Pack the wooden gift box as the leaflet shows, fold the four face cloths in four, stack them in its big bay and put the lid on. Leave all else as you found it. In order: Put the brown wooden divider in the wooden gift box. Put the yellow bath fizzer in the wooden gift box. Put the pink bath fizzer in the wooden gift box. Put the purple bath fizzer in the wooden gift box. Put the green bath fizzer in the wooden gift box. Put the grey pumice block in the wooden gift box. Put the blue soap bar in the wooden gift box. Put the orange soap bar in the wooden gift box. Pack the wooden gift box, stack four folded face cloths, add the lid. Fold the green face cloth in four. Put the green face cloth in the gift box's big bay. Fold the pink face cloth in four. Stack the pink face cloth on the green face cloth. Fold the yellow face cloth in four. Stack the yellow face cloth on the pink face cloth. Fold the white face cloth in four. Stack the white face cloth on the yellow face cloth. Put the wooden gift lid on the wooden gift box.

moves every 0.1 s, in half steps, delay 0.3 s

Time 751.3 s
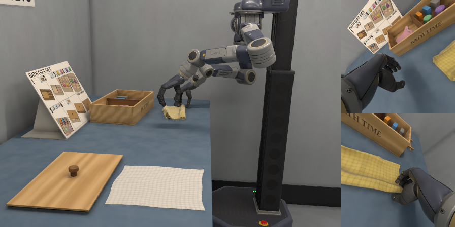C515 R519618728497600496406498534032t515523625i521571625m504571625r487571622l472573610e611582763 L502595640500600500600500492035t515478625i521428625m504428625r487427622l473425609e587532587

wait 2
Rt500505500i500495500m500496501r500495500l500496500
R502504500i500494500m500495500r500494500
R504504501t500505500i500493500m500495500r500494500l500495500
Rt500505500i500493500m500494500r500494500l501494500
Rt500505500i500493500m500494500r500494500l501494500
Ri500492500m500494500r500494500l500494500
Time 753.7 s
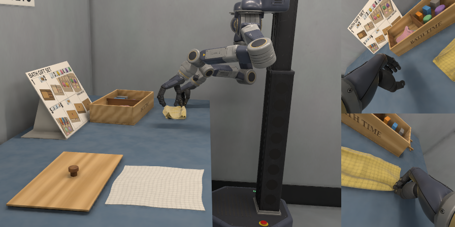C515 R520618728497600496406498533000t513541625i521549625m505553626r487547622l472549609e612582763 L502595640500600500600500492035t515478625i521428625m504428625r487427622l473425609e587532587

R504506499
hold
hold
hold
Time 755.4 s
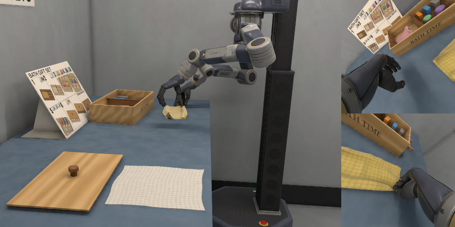C515 R520617728497600496406498533000t512541625i521549625m505554626r487547622l472549609e612582763 L502595640500600500600500492035t515478625i521428625m504428625r487427622l473425609e587531586

R500488500
R500488500
R500488500
R500490500
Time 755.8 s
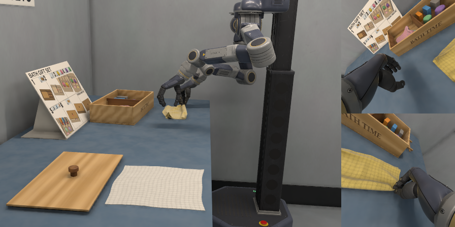C515 R520615728497600496406498533000t512541625i521549625m505553626r487547622l472549609e611582763 L502595640500600500600500492035t515478625i521428625m504428625r487427622l473425609e587531586

R500494502
hold
hold
R502500500
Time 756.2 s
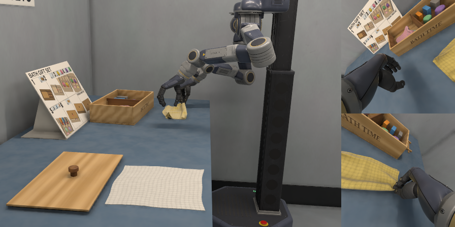C515 R520613727497600496406499533000t512541625i521549625m505553626r487547622l472549609e610582763 L502595640500600500600500492035t515478625i521428625m504428625r487427622l473425609e587531586

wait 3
R496500499500492500500
R490500498500484500500
R484498496500476500500
R483496494500470500500
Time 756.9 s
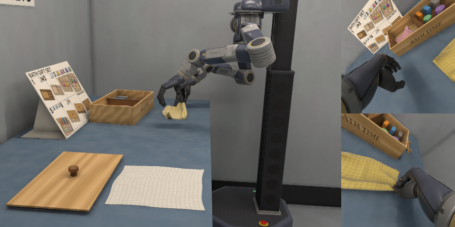C515 R520612727497600496406499533000t512541625i521549625m505553626r487547622l472549609e610582763 L502595640500600500600500492035t515478625i521428625m504428625r487427622l473425609e587531586

R482496491500468500500
R482498491499466498500
R480498491499466498500
R478496490500468500500
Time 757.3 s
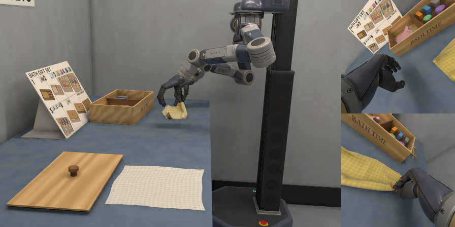C515 R517612726498600496401499516000t512541625i521549625m505553626r487547622l472549609e609583763 L502595640500600500600500492035t515478625i521428625m504428625r487427622l473425609e587531586

R479496486500466500500
R477498484500466498500
R476498481500468498500
R476496480500466500500
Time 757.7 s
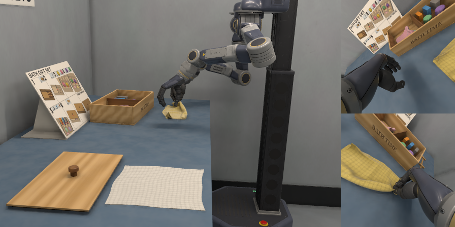C515 R512611724500600496400500491000t512541624i521549625m505553626r487547622l472549609e604583764 L502595640500600500600500492035t515478625i521428625m504428625r487427622l473425609e587531586

R479496478498466500500
R481498477498468500500
R484498473500466498500
R485498471500466498500
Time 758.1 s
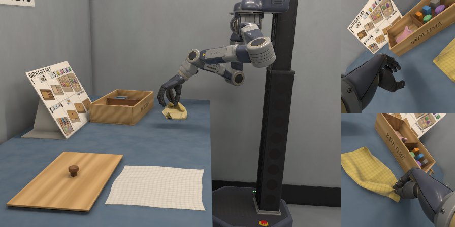C515 R507610720502600497406501465000t512541624i521549625m505553626r487547622l472549609e594583766 L502595640500600500600500492035t515478625i521428625m504428625r487427622l473425609e587531586

R484498473500468500500
R487498472500468500500
R491498471500466500500
R493498469500466500500
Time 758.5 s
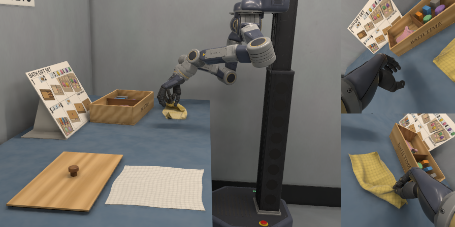C515 R503609714505600498418503442000t512542624i521549625m505554626r487547622l472549609e583582769 L502595640500600500600500492035t515478625i521428625m504428625r487427622l473425609e587531586

R493498469500468500500
R495500470500468498500e453478507
R497502470500466498500
R500500469500466500500
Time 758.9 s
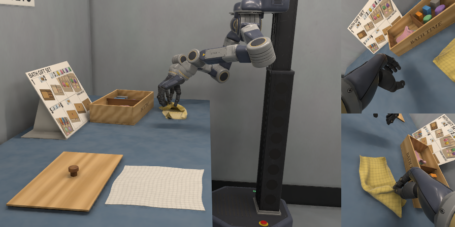C515 R500608707505600500436503424000t511542624i521548625m505554626r487547622l472549609e573579770 L502595640500600500600500492035t515478625i521428625m504428625r487427622l473425609e587531586

R502500468500466500500
R502502469500468500500
R503502474500474500500
R503500482500482500500
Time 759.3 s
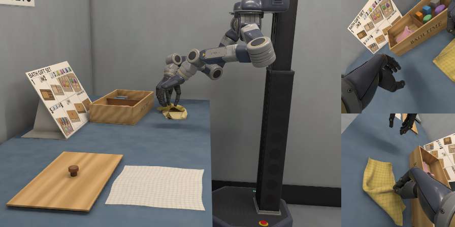C515 R499608700506600502457504410000t511542624i521548625m505554626r487547622l472549609e563574771 L502595640500600500600500492035t515478625i521428625m504428625r487427622l473425609e587531586

R502500492
R502500499500498500500
hold
hold
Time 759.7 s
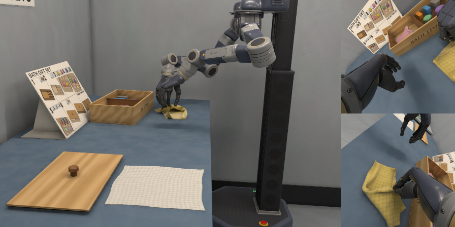C515 R499608694506600504477505403000t511543624i521548625m505555626r487547622l472549609e556570768 L502595640500600500600500492035t515478625i521428625m504428625r487427622l473425609e587531586

hold
R503502495500492502500
R507504487500484502500
R512504478502476500500
R515504473502470499500
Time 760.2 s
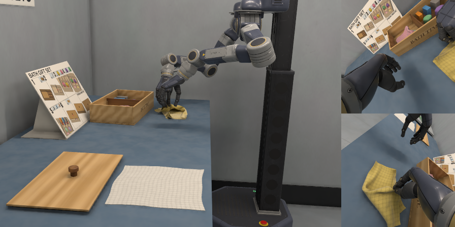C515 R499608694506600504477505403000t511543624i521548625m505555626r487547622l472549609e555570768 L502595640500600500600500492035t515478625i521428625m504428625r487427622l473425609e587531586

R516504469502468500500
R518504470500468500500
R521504472500466500500
R523504475502466500500
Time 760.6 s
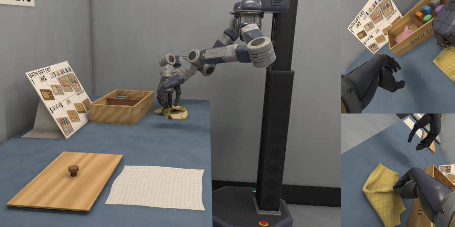C515 R502609689504600506498506400000t511543624i521548625m505555626r487547622l472549609e550566764 L502595640500600500600500492035t515478625i521428625m504428625r487427622l473425609e587531586

R526506478502468500500
R528506478500468500500
R528506480500468500500
R528506480500468500500
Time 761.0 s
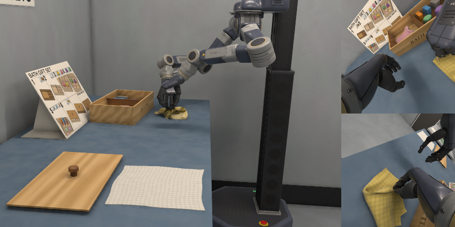C515 R505610683503600508520507402000t511543624i521548625m505555626r487547622l472549609e547564760 L502595640500600500600500492035t515478625i521428625m504428625r487427622l473425609e587531586

R531506483500468500500
R532506488501468502500
R534508490502468500500t509532482
R533508492502470500500m500487494
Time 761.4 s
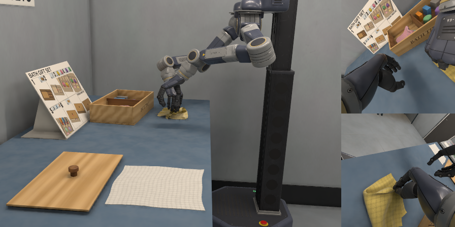C515 R511611678501600509544507410000t511544624i521548625m505555626r487547622l472549609e544561755 L502595640500600500600500492035t515478625i521428625m504428625r487427622l473425609e587531586

R526506494500476500500
R520504495500482500500
R513502499500490500500
hold
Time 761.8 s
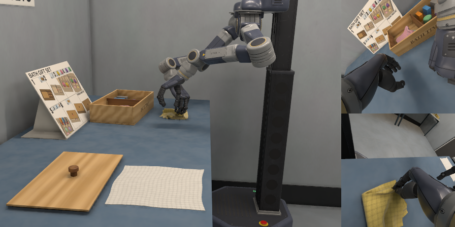C515 R518613676498599510564509423000t511544623i521547625m505556626r487547622l472549609e544559750 L502595640500600500600500492035t515478625i521428625m504428625r487427622l473425609e587531586

R502502500
hold
hold
hold
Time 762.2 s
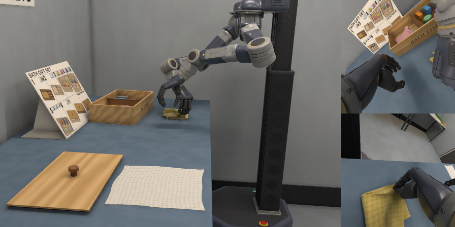C515 R520613675497600509570509429000t510544623i521547625m505556626r487547622l472549609e544559749 L502595640500600500600500492035t515478625i521428625m504428625r487427622l473425609e587531586

hold
R504502499
R509504498
R511504499
R509504498
R507504498
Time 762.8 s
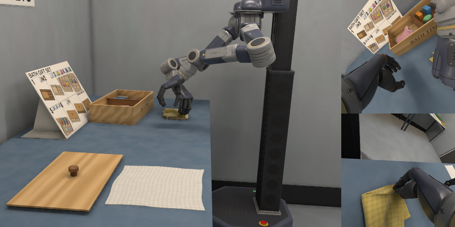C515 R520613675497600509570509429000t510544623i521547625m505556626r487547622l472549609e544559748 L502595640500600500600500492035t515478625i521428625m504428625r487427622l473425609e587531586

R507504498
R506502500
hold
hold
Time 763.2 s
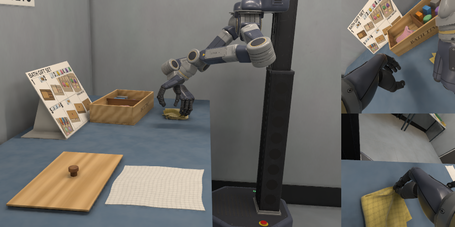C515 R522614674497600509570509429000t510544623i521547625m505556627r487547622l472549609e544559748 L502595640500600500600500492035t515478625i521428625m504428625r487427622l473425609e587531586

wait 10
Rt508528485i498484492m500489494r500502500l500501501
Rt506512494i499499499m500497497r500508501l499507501
Rt505492500i500511501m500505498r499514501l501511500
Rt505485501i500516501m500508499r500514500l501515500
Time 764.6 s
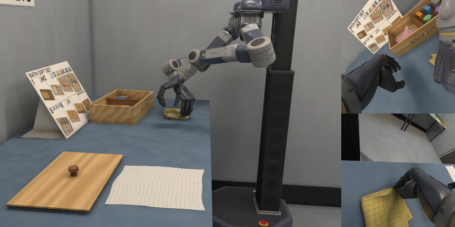C515 R523614674497600509570509429000t510544623i521547625m505556627r487547622l472549609e545560748 L502595640500600500600500492035t515478625i521428625m504428625r487427622l473425609e587531586

Rt506483502i500517500m500508499r501511499
Rm500505501l500507500
Rt501496501i500503500
Rt500501500m500499500
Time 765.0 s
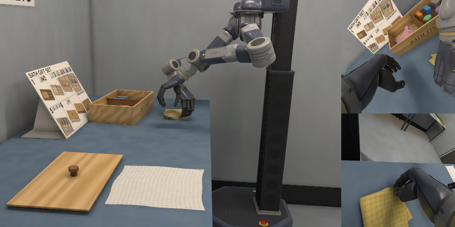C515 R523614674497600509570509429010t514535623i521559626m504562625r487561622l473562609e545560748 L502595640500600500600500492035t515478625i521428625m504428625r487427622l473425609e587531586

R502502500m500499500
Ri500499500
hold
hold
R501502502
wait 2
R502502500
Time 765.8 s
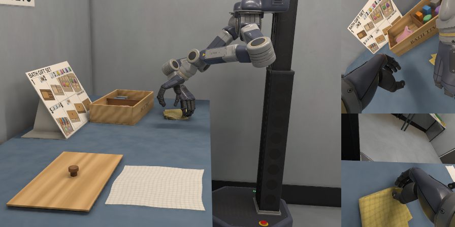C515 R522614674497600509570509429020t515530624i521565625m504564625r488565621l472567609e545560748 L502595640500600500600500492035t515478625i521428625m504428625r487427622l473425609e587531586

hold
hold
R501502502
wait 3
R502498500t500498500i500502500m500502500r500502500l500502500
R502494500
R502486500e492494506
R502482500
R501480502
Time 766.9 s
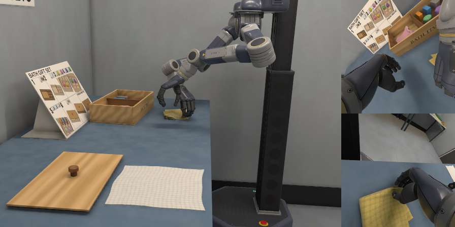C515 R522615674497600510570509429020t515529624i521565625m504565626r488566621l472567609e545560748 L502595640500600500600500492035t515478625i521428625m504428625r487427622l473425609e587531586

R502478500
R501478502500502500500t500496500i500504500m500504500r500504500l500504500
R499480506498506500500
R493480513496514499500
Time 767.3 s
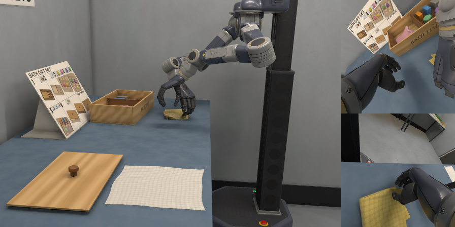C515 R523611674497600509570509429024t515528624i521566625m504566626r488567621l472568609e543559749 L502595640500600500600500492035t515478625i521428625m504428625r487427622l473425609e587531586

R489480520495524497500
R486480523495530497500l500501500
R485482525495532497500
R485482525493532496500t500496500i500503500m500503500r500503500l500503500
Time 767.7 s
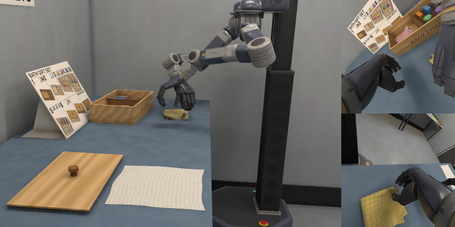C515 R522606675498600508566508425031t515524624i521570625m504570626r488571621l472572609e543559752 L502595640500600500600500492035t515478625i521428625m504428625r487427622l473425609e587531586

R485486527493532496500l500503500
R484492529495534497500
R483498533496534499500
R483502535496532499500
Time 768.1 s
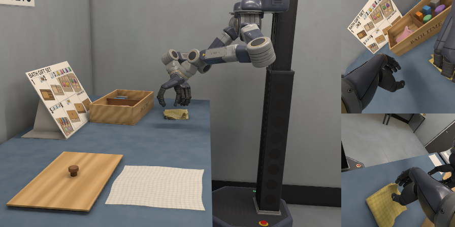C515 R518601680502600503547502412033t515523624i521571625m504571626r488572621l472573609e547564759 L502595640500600500600500492035t515478625i521428625m504428625r487427622l473425609e587531586

R483504533494532499500
R485504533496532499500
R485504535496532501500
R486504530496530501500
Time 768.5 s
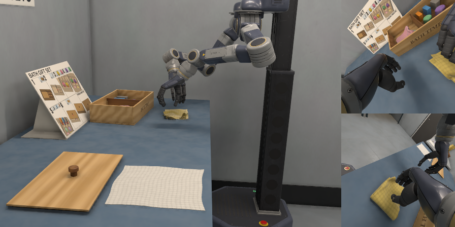C515 R514600687504600498523498403038t515520624i521573625m504573626r488574621l472575609e553569766 L502595640500600500600500492035t515478625i521428625m504428625r487427622l473425609e587531586

R490504522498522500500
R494502515498514500500
hold
hold
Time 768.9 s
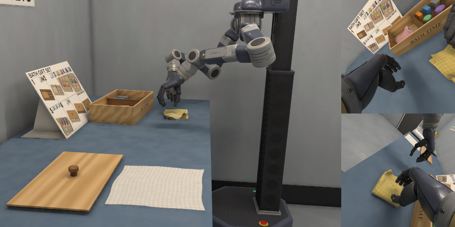C515 R510601693504600494498494400038t515520624i521573625m504573626r488574621l472576609e561574770 L502595640500600500600500492035t515478625i521428625m504428625r487427622l473425609e587531586

hold
hold
hold
R501508502
R503514505
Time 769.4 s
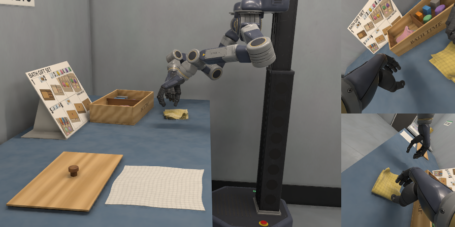C515 R509601695504600492492493401038t515520624i521573625m504573626r488574621l472576609e564575771 L502595640500600500600500492035t515478625i521428625m504428625r487427622l473425609e587531586

R504522507
R504526507
R504528507
R504530507
R503526505
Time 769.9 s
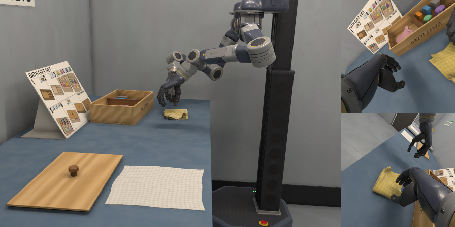C515 R510604696504600493492493401038t515520624i521573625m504573626r488574621l472576609e565575771 L502595640500600500600500492035t515478625i521428625m504428625r487427622l473425609e587531586

R503522503
R501520502
R501518502
R502516500
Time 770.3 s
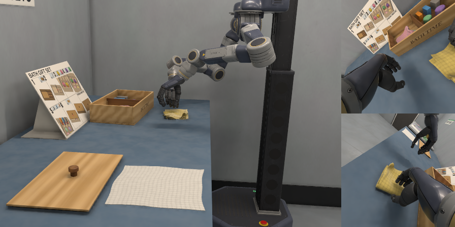C515 R510610697504600493492493401038t515520624i521573625m504573626r488574621l472576609e568577771 L502595640500600500600500492035t515478625i521428625m504428625r487427622l473425609e587531586

R502516500
R502512500
R502510499
R500510498
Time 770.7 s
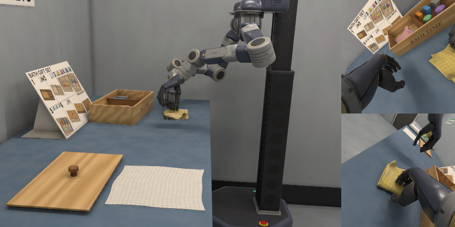C515 R510614697504600493492493401038t515520624i521573625m504573626r488574621l472576609e569577771 L502595640500600500600500492035t515478625i521428625m504428625r487427622l473425609e587531586

R500510498
R502508500
R502508500e497498505
R502508500
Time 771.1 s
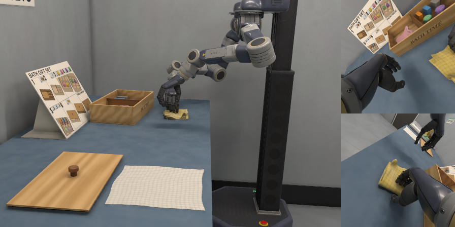C515 R510616697504600493492493401038t515520624i521573625m504573626r488574621l472576609e569577770 L502595640500600500600500492035t515478625i521428625m504428625r487427622l473425609e587531586

hold
hold
hold
hold
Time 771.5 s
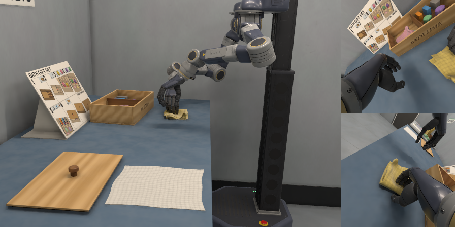C515 R510618697504600492492493401038t515520624i521573625m504573625r488574621l472576609e569577771 L502595640500600500600500492035t515478625i521428625m504428625r487427622l473425609e587531586

Rt500500501
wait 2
R500504498t500506500i500495500m500495500r500496500l500495500
R501504496
R501504494t500507500i500495500m500495500r500496500
R500504492t500507499i500495500m500494500r500496500l500495500
R500504492t500507499i500495500m500495500r500496500l500495500
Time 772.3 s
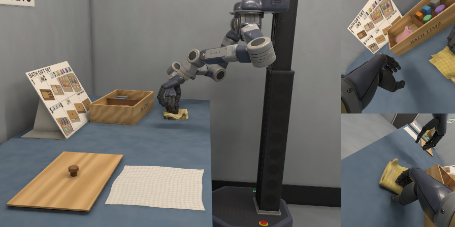C515 R510618697504600493492493401035t515520625i521571625m504571626r488572621l472573609e569577771 L502595640500600500600500492035t515478625i521428625m504428625r487427622l473425609e587531586

R502504492t500507499i500495500m500495500r500496500l500495500
R501504494i500495500m500495500r500496500l501494500
R501504496t500503500i500495500m500495500r500496500l501494500
R501502496t500503500i500495500m500496500r500496500l500494500
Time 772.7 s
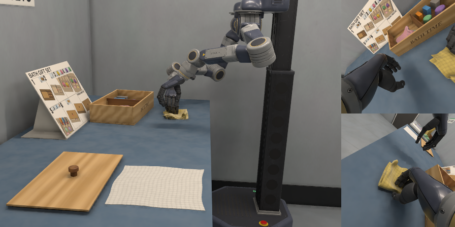C515 R510618695504600493492493401021t515528624i521564625m504564625r488567621l472567609e568577770 L502595640500600500600500492035t515478625i521428625m504428625r487427622l473425609e587531586

R501502494t500504500i500495500m500495500r500496500l500494500
Rt500504500i500494500m500495500r500496500l500494500
Rt500505500i500494500m500496500r500496500l500494500
Rt500506500i500494500m500495500r500496500l500494500
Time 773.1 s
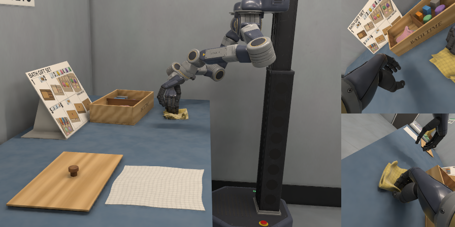C515 R510618694504600492492493401012t515532624i521559626m504559625r488562621l472560609e567576770 L502595640500600500600500492035t515478625i521428625m504428625r487427622l473425609e587531586

Rt500507500i500493499m500495500r500496500l500494500
Rt500508499i500492498m500495500r500496500
Rt500504499m500494500r500495500
Ri499496498m500493499r500495500
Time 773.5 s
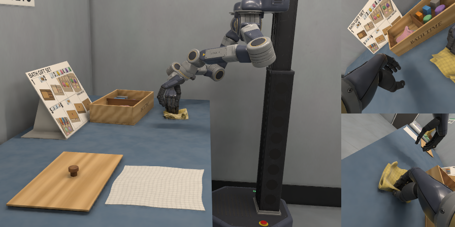C515 R510618693504600492492493401005t515534625i521554627m504554626r488557621l472552610e567576770 L502595640500600500600500492035t515478625i521428625m504428625r487427622l473425609e587531586

Rt502520494i498490496m500496497r500493500
Rt503533487i498484493m501494495
Rt505543479i498480490m501492494
R502506500
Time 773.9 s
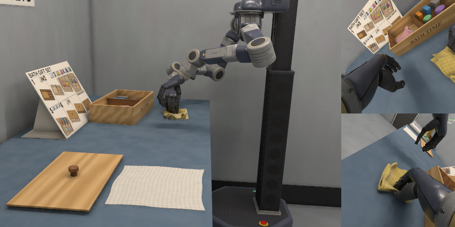C515 R510617693503600492492493401003t515532626i521550625m504550626r488551622l472549610e567576770 L502595640500600500600500492035t515478625i521428625m504428625r487427622l473425609e587531586

Rt506540480
hold
hold
R502500499
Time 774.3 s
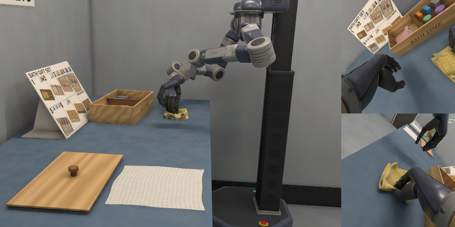C515 R510618694504600493492493401000t515536625i521551626m504551625r488548622l472549610e567576770 L502595640500600500600500492035t515478625i521428625m504428625r487427622l473425609e587531586

R503496497
R503488497
R501480496
R501478496
R501480496
R500480498
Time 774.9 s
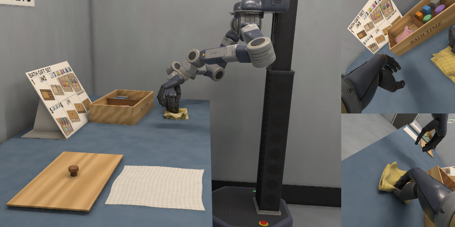C515 R510616693504600493492493401000t515537625i521551626m504552625r488547622l472549610e567576770 L502595640500600500600500492035t515478625i521428625m504428625r487427622l473425609e587531586

R500480498
R500484498
R502490499
R502494499
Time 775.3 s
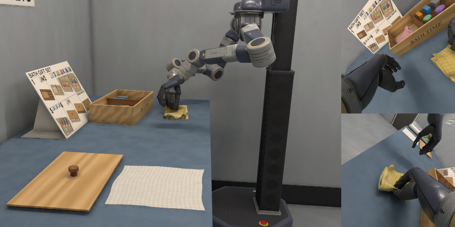C515 R510612692504600493492493401000t515537625i521551626m504552625r488547622l472549610e565576770 L502595640500600500600500492035t515478625i521428625m504428625r487427622l473425609e587531586

hold
hold
R501502502
hold
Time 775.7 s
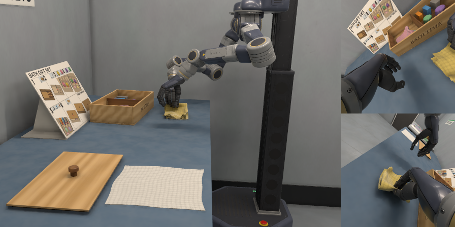C515 R510609691504600493492493401000t515537625i521551626m504552625r488547622l472549610e564575770 L502595640500600500600500492035t515478625i521428625m504428625r487427622l473425609e587531586

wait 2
R500494498
R501488496
R502480492
R501476490
R501474490
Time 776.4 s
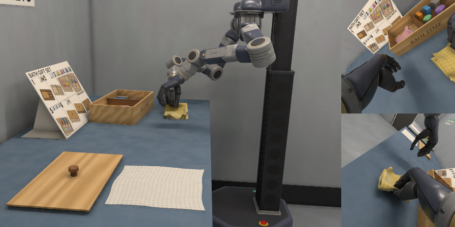C515 R510608691504600493492493401000t515537625i521551626m504552625r488547622l472549610e564575770 L502595640500600500600500492035t515478625i521428625m504428625r487427622l473425609e587531586

R501474490
R501472490
R502470492
R500468494
